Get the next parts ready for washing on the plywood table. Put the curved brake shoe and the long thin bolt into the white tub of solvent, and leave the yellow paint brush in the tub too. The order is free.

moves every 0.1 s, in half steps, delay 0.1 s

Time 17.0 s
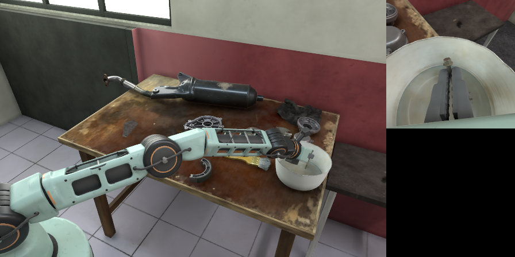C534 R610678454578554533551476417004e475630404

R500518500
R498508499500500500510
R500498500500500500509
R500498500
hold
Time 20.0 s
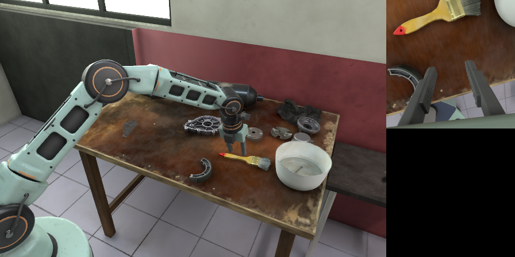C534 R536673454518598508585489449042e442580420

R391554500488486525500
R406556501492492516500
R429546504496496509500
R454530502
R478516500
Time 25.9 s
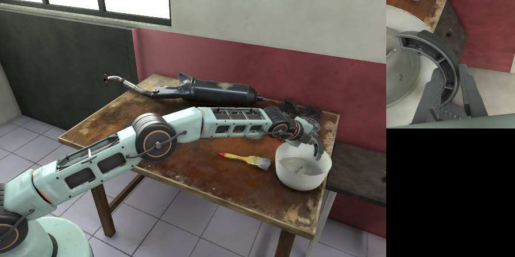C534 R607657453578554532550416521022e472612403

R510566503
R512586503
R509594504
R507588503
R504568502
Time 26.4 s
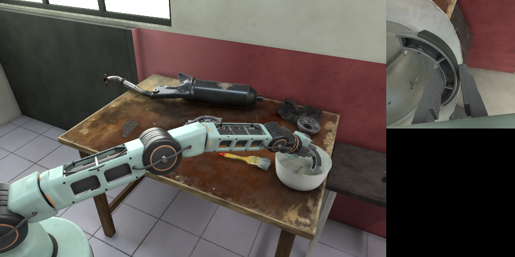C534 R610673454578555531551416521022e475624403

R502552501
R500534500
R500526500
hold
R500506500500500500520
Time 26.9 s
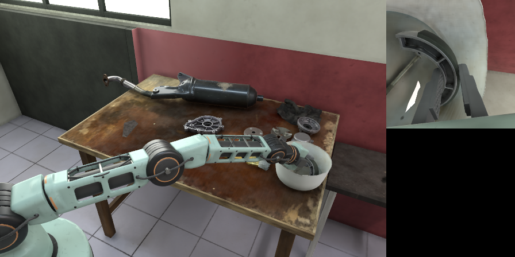C534 R610684454578554532550416521022e476634403

hold
hold
hold
hold
hold
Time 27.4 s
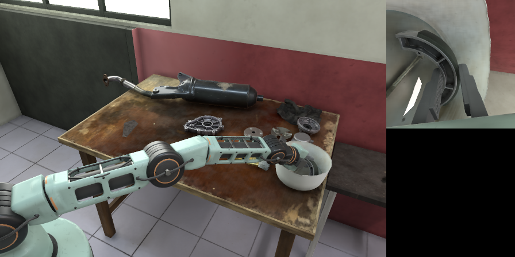C534 R610684454578554532550416521022e476635403

hold
hold
hold
hold
hold
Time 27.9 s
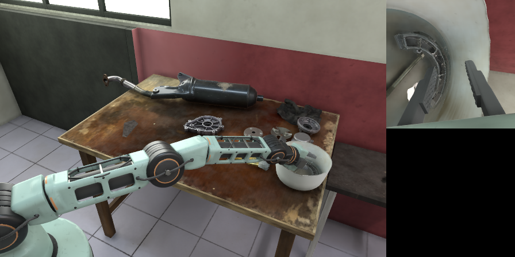C534 R610684454578554532550416521042e476635403

hold
hold
hold
hold
hold
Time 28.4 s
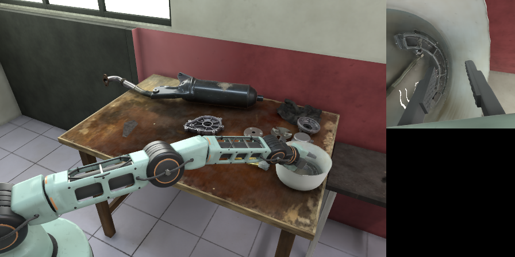C534 R610684454578554532550416521042e476635403

hold
hold
hold
hold
hold
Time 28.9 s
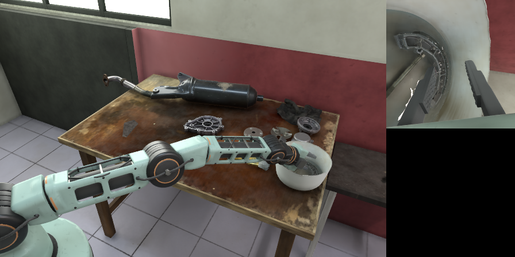C534 R610684454578554532550416521042e476635403

hold
hold
hold
hold
hold
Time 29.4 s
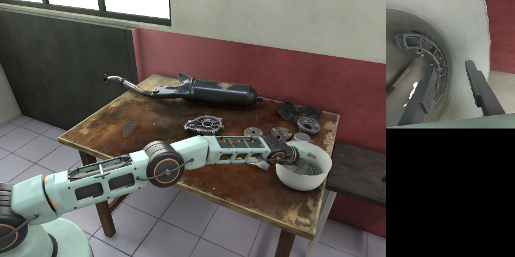C534 R610684454578554532550416521042e476635403

hold
hold
hold
hold
hold
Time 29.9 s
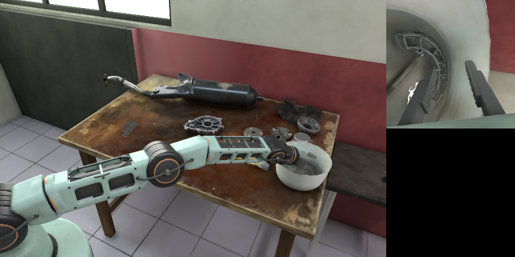C534 R610684454578554532550416521042e476635403

hold
hold
hold
hold
hold
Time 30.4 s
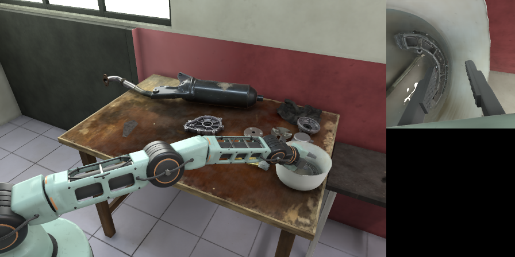C534 R610684454578554532550416521042e476635403

hold
hold
hold
hold
hold
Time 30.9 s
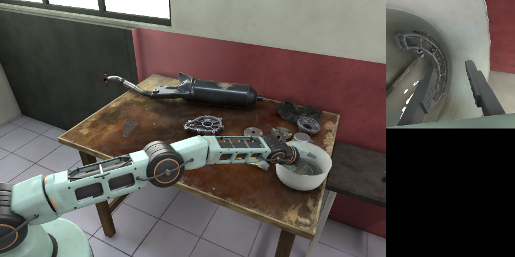C534 R610684454578554532550416521042e476635403

hold
hold
hold
hold
hold
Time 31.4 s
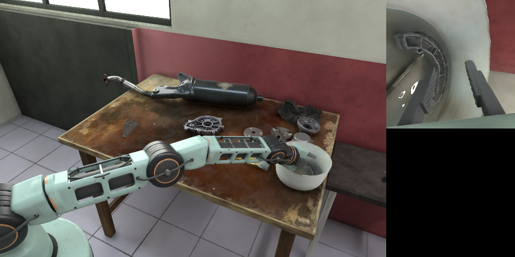C534 R610684454578554532550416521042e476635403

hold
hold
hold
hold
hold
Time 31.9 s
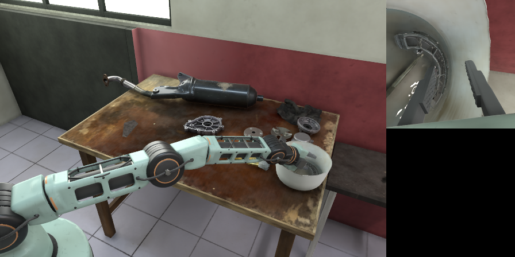C534 R610684454578554532550416521042e476635403

hold
hold
hold
hold
hold
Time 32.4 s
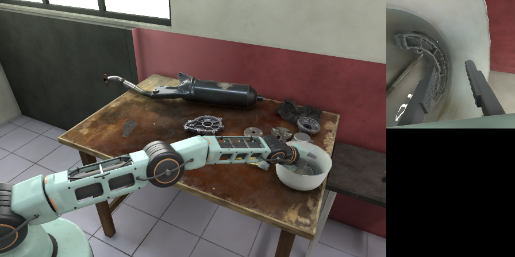C534 R610684454578554532550416521042e476635403

hold
hold
hold
hold
hold
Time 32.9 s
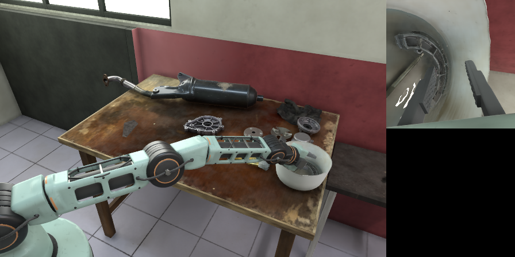C534 R610684454578554532550416521042e476635403

hold
hold
hold
hold
hold
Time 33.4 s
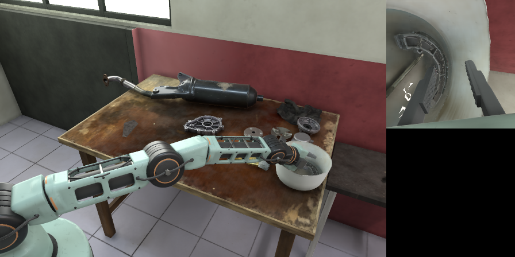C534 R610684454578554532550416521042e476635403

hold
hold
hold
hold
hold
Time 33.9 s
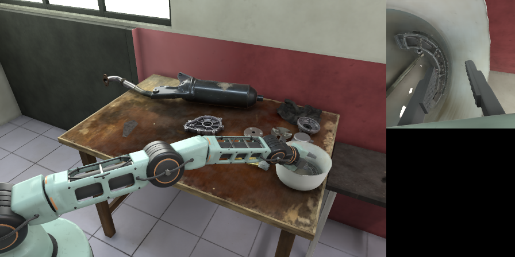C534 R610684454578554532550416521042e476635403

hold
hold
hold
hold
hold
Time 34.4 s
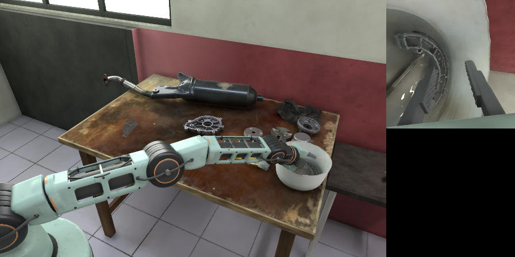C534 R610684454578554532550416521042e476635403

hold
hold
hold
hold
hold
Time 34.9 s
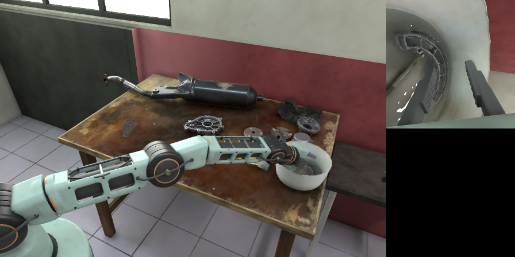C534 R610684454578554532550416521042e476635403

hold
hold
hold
hold
hold
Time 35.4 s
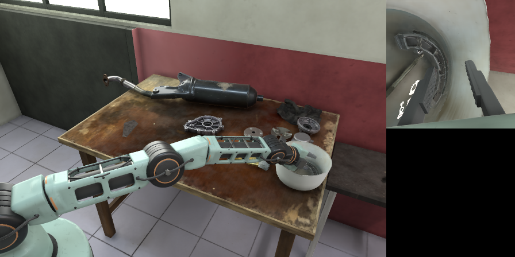C534 R610684454578554532550416521042e476635403

hold
hold
hold
hold
hold
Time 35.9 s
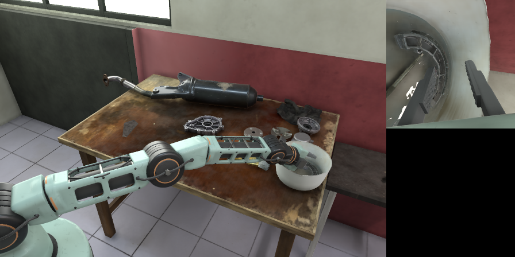C534 R610684454578554532550416521042e476635403

hold
hold
hold
hold
hold
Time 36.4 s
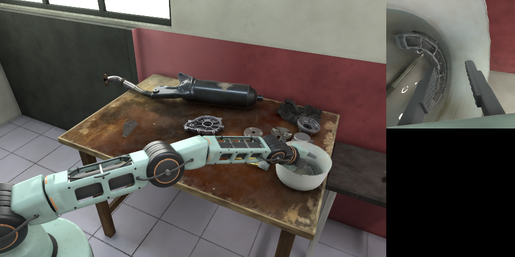C534 R610684454578554532550416521042e476635403

hold
hold
hold
hold
hold
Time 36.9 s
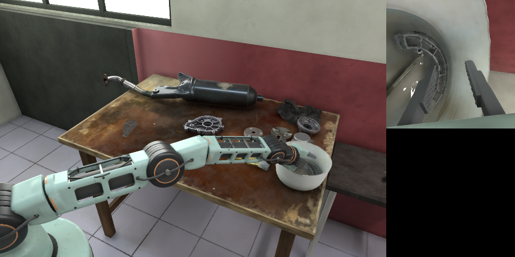C534 R610684454578554532550416521042e476635403

hold
hold
hold
hold
hold
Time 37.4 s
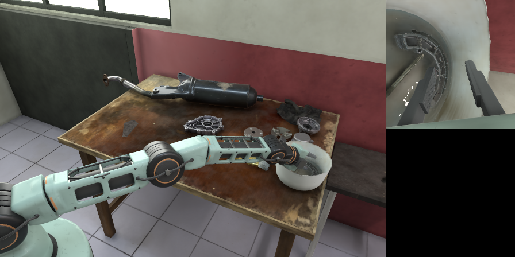C534 R610684454578554532550416521042e476635403

hold
hold
hold
hold
hold
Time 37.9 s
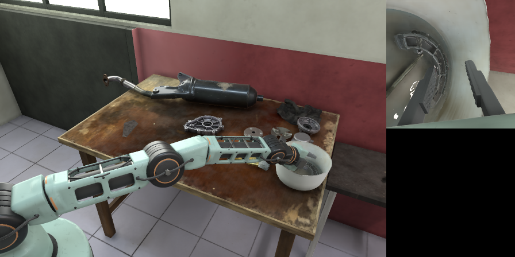C534 R610684454578554532550416521042e476635403

hold
hold
hold
hold
hold
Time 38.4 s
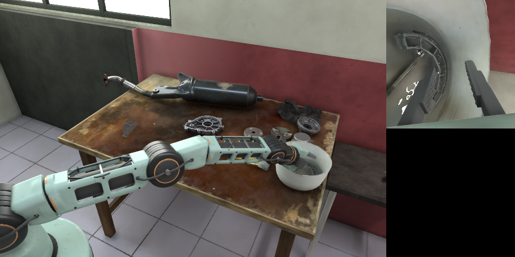C534 R610684454578554532550416521042e476635403

hold
R498478499
R496454498
R491414500
R483396503496498500486
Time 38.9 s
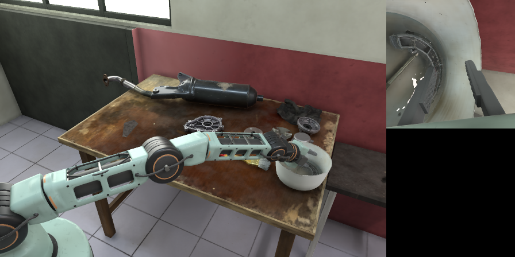C534 R610679454578554532550416520042e476632403

R461396512487494505500
R436418522476490508500
R422454529468486511500
R418482531463484513500
R421504530461482517500
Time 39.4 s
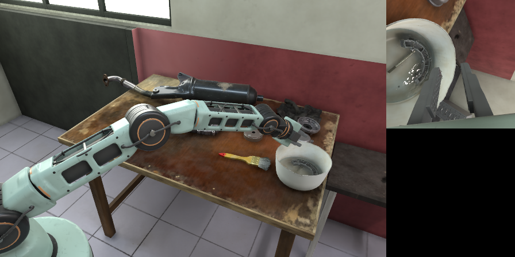C534 R598661458573562528552423537028e468607408

R423508531462482519500
R422510529464482520500e472476526
R422510529465480521500
R422510529465480521500
R423514531467478522500
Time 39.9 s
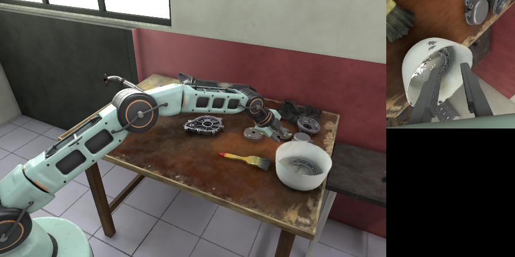C534 R580663465560578517553445565028e460599415

R425520530467478522500
R427526527469478523500
R428534525470478525500
R431540524470476525500
R434548521472476526500
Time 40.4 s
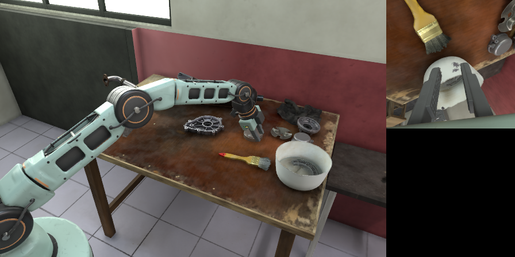C534 R562669471543590504547474584028e456600421

R437554520474476525500
R439568521477480524500
R444576519481482522500
R456568517
R471548510495494506500
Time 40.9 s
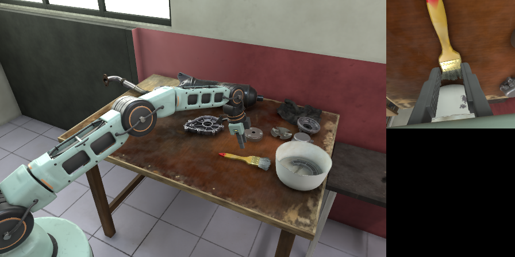C534 R548684476526596492534498594028e456610427

R484522506
R495508502
hold
hold
hold
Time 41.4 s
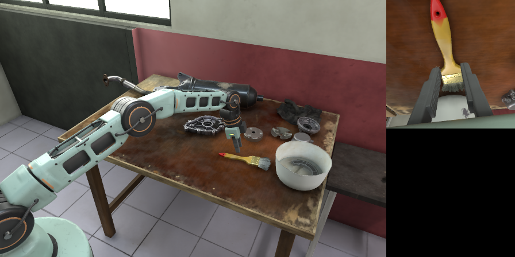C534 R545688477525596491533500595028e455612428

R503514495500502500500
R506532492
R511550487500504500500
R514554489
R512546490
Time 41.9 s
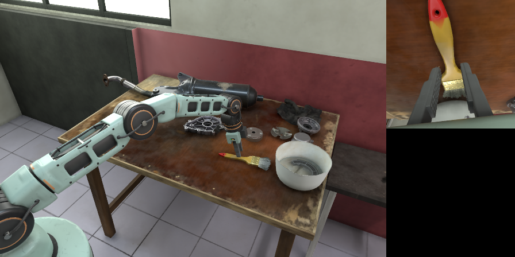C534 R547694475525597491534500594028e456615428

R509534495
hold
hold
R500500500
hold
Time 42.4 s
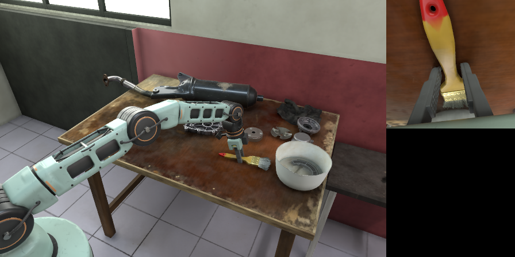C534 R548700475525596491535500594028e458620428

hold
R500500500500500500472
hold
hold
hold
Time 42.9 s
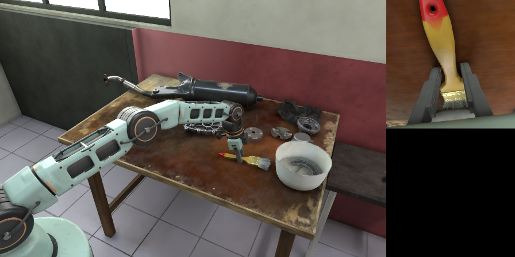C534 R548700475525596491535500594028e458620428

hold
hold
R498488499
R498470499
R495440502
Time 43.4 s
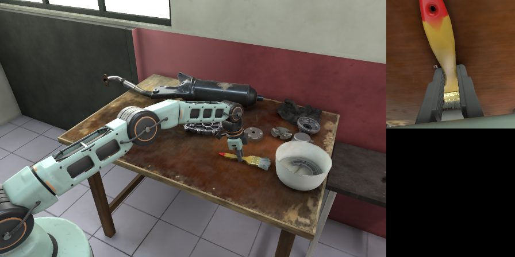C534 R548700475525597491535500594017e458620428

R492410503500502500500
R494394504504508495500
R499394502510518489500
R507406499515526483500
R517422497519530480500
